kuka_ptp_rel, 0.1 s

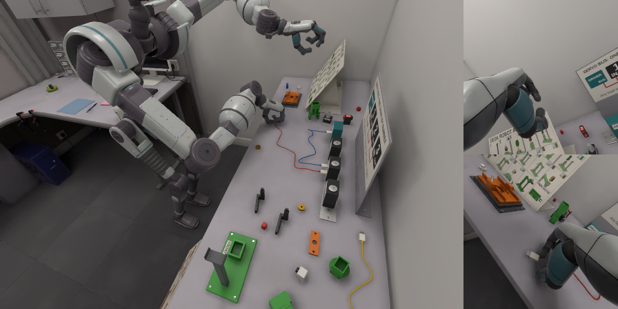R joints 74 8 -80 102 14 -81 62, 587 259 759, 3 1 -100, 92 40 3, 0, tips 24 46 133, 27 69 135, 9 54 93. L joints 161 70 -142 128 16 -55 97, 741 357 1120, 57 8 -82, -81 -11 -58, 8, tips 24 -38 133, 26 -78 135, 8 -54 93. Torso joints 445. Base. Camera 814 -751 1483, -34 66 -67, 92 37 -11

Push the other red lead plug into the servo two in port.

R: SET_thumb({thumb_x 0.0, thumb_y 1.3, thumb_z 0.1})
L: GRIP(7.6)
